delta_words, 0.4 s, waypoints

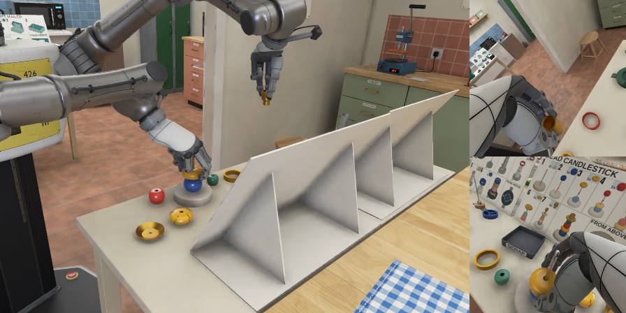R -83 394 802, 18 94 29, 86 0 -51, 45, tips 13 18 134, 26 79 135, 7 80 135, -11 47 60. L 98 224 952, 1 100 0, 27 0 -96, 20, tips 15 -28 134, 27 -64 136, 7 -65 135, -11 -47 60. Base. Camera 473, 2 40 92, 100 -5 0

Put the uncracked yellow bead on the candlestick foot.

R up 1 tipaway 0 open 1t500499500i500501500m500501501r500500500 L right 0 tipaway 0 close 14t494486497i498508497m500505497r500501500 B500501501
